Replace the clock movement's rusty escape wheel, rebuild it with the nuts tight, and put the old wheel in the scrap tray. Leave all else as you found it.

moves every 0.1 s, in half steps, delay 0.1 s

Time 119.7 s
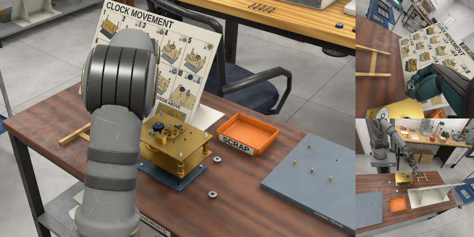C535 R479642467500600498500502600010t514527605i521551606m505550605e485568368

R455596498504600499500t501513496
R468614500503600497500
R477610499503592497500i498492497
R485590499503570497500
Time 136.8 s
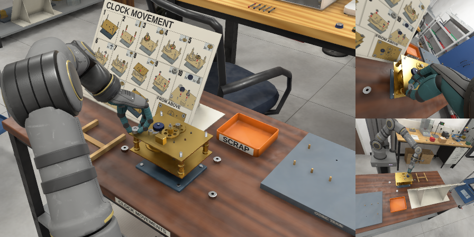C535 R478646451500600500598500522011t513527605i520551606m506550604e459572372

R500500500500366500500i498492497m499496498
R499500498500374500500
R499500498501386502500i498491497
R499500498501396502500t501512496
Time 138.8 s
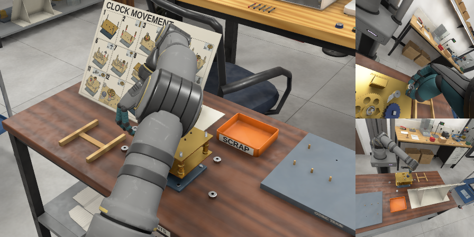C535 R478646451500600501412501453010t513527604i520550606m504550604e499588387

Rt500501500i500499500m500499500
R501498497498514501500t500499500i500501500m500501500
R501498497498556501500t500499500i500502500m500502500
R501498497500598500500t500499500i500502500m500503500
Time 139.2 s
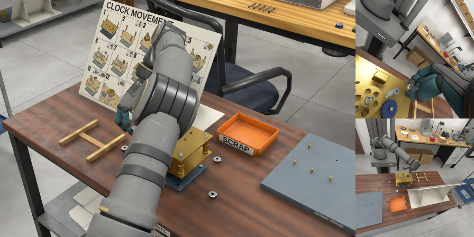C535 R478646451500600501414500448013t513525605i520551606m504550604e498591390

R501498497500624500500t500498500i500503500m500503500
R501498497500632500500t500497500i500503500m500503500
R501498497501634502500
R501498497501636502500t500499500i500503500
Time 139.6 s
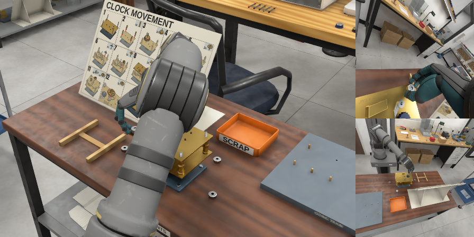C535 R478646451501600500401501514019t513523605i520554606m504554604e501578378

R503500497501636502500m501502501
R503500497500632500500
R504500499502622499500
R502498499502614499500
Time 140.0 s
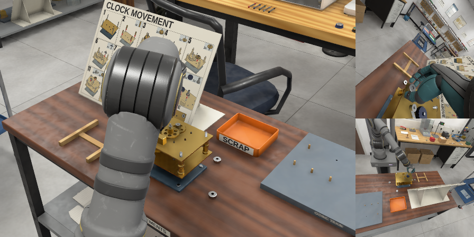C535 R478646451501600499440501580022t513522605i520557606m505556605e492566363

R502496499502604499500
R500496500502594499500e436488476
R499496503503588501500
R499496503502586499500e442498495
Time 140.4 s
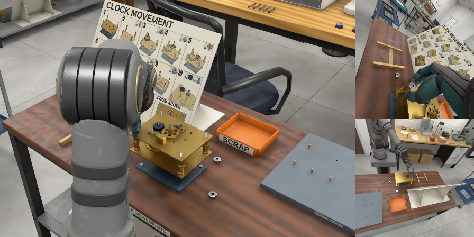C535 R478646451500600498496502600022t513522605i520557606m505556605e481562356

R501496502502592499500
R501496502501598497500
R505496503503610495500
R506496504503622495500
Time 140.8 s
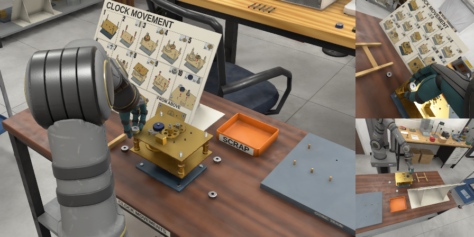C535 R477646451498600498548502588022t513522605i520557606m505557605e473562357

R504494505501630496500
R503496503501634496500e430554577
R500496500499636496500
R499498498499636496500
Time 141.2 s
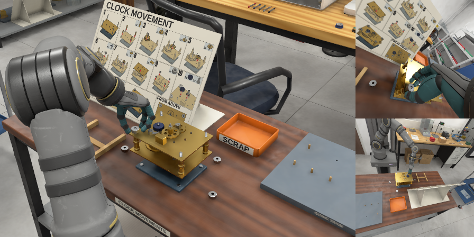C535 R478646451499600500598501521022t513522605i520557606m505556605e460570369

R499498498499634498500
R500500500497628499500t500503500i500496500m500498500
R500500500497594499500t500506500i500493500m500495500
Rm500495500
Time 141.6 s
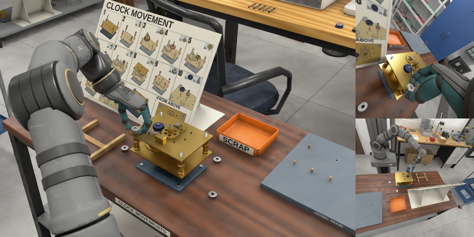C535 R478645451500600501590501456019t513523605i520555606m505555605e457581381

Rt500505500i500493500m500495500
Rt500500499i500498500
R501500497t500506498i499496498m500498498
Rt501512496i498494497m500496497
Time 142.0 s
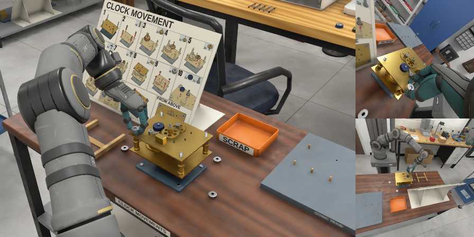C535 R478645451500600500583500444014t513525605i521551606m505551606e457586386

Rt501516495i498492497m500495497
hold
R501498497500480500500
R501498497500440500500t501514496
R501498497501400502500
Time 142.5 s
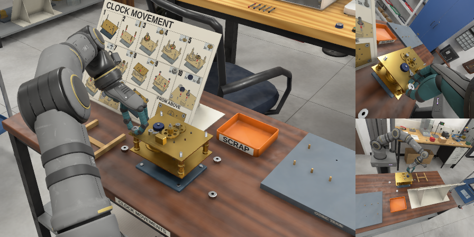C535 R478646451500600500584500446011t513527604i520551606m506551605e457586386

R501498497500376500500
R501498497500368500500
R502500499500366500500
R502500499500364500500
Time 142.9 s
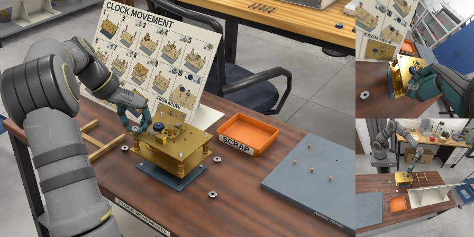C535 R478646451500600500600500506011t513527605i520551606m506551604e458573373

R499500498500364500500
R499500498500370500500
R499500498500382500500
R499500498501394502500
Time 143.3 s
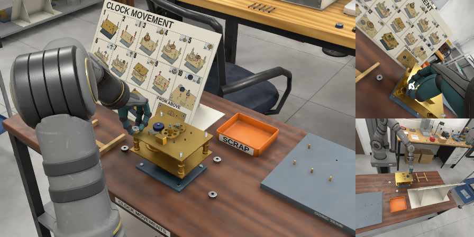C535 R478646451500600499566500575011t513528604i520551606m506551605e468564359

R499500498501404502500e551492484
R501500497500410500500
R502500499500414500500e554500504
R502502499500412500500t503511496i498490496m499493498
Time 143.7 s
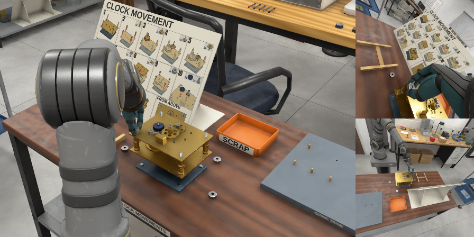C535 R478645451501600499512501599011t512529604i521552606m506552605e477562355

R500502500499404503500
R500500500499396504500
R500500500500384506500
R498498501500376506500e581546562
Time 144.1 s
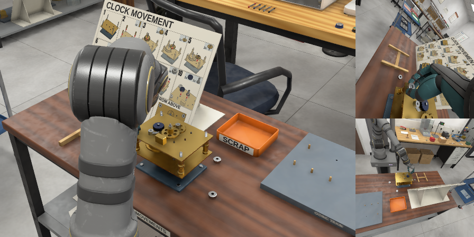C535 R478646451503600499459502591010t514529604i521552605m504551605e486563359

R498500501499368504500
R499498498497366505500
R499498498497366503500t500513496i498492498m501496499
R501500497497366503500
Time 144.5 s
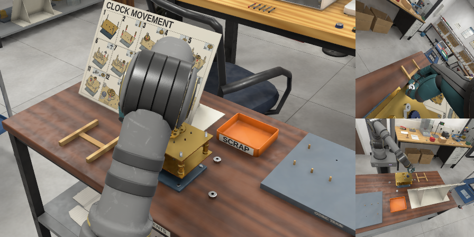C535 R478645451502600501408501539010t514527604i520550605m504550605e498572370

R501500497498366501500
R501500497498374501500
R501500497496410501500
R501500497496452501500t500510497i499495498m500497498
